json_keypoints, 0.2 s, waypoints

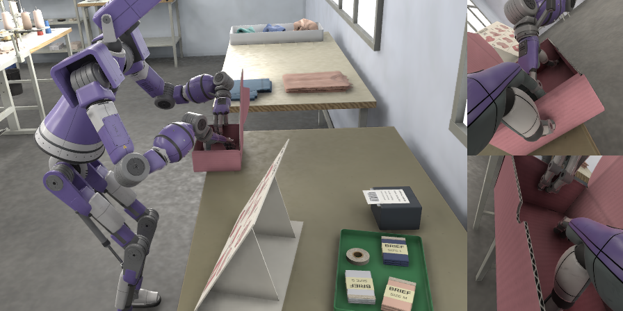R 421 -2 797, 3 2 -100, 56 83 3, 96, tips 14 -37 105, 21 130 107, 4 130 108, -13 131 104. L 428 145 852, 0 -24 -97, 0 97 -24, 12, tips 14 -33 123, 23 -58 124, 6 -60 123, -10 -43 55. Base. Camera 627 -1618 1579, -8 90 -43, 100 6 -5
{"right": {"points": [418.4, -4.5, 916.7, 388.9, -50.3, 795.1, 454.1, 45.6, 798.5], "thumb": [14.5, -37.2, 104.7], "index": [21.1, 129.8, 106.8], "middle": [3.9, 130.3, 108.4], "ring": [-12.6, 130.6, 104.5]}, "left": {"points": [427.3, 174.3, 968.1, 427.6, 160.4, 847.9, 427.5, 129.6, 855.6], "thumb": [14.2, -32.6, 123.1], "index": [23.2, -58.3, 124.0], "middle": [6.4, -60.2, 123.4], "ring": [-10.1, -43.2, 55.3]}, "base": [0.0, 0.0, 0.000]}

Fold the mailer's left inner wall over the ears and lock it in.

{"right": {"points": [419.0, -4.6, 904.6, 386.8, -53.0, 784.7, 450.9, 43.7, 784.6], "thumb": [16.1, -33.2, 108.0], "index": [21.1, 129.6, 106.9], "middle": [5.9, 118.3, 114.4], "ring": [-12.2, 130.4, 104.2]}, "left": {"points": [428.6, 142.6, 964.0, 428.2, 153.9, 844.0, 428.1, 132.8, 843.9], "thumb": [14.3, -38.9, 121.2], "index": [22.8, -56.4, 123.5], "middle": [6.3, -58.2, 123.3], "ring": [-10.0, -42.8, 55.5]}, "base": [0.2, -0.3, 0.001]}
